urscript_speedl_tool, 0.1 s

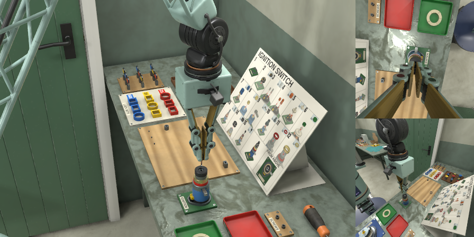R 51 764 1000, 0 100 0, -96 0 -28, 4. Base. Camera 938, -1 55 83, 100 2 0

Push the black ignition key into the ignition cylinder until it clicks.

speedl(in_tool([-0.004, 0.011, 0.041, 0.00, 0.01, 0.09]), a=5)
rq_move(255)
set_base([0.000, 0.000, 0.00])
